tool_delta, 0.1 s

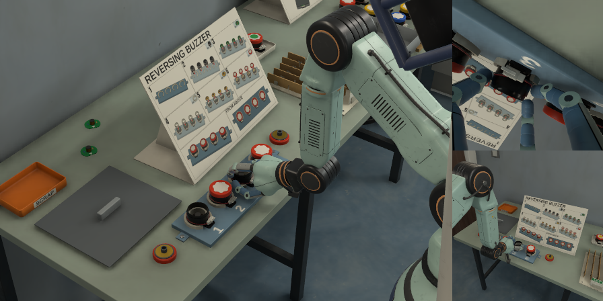R 32 1155 1339, -70 50 50, -58 0 -81, 45, tips 0 -62 147, 12 7 147, -13 8 146. Base. Camera 1996, 0 62 78, 100 -1 0

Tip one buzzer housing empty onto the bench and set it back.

R502499501500500500501t500501500i501499500m500500500 B500500500
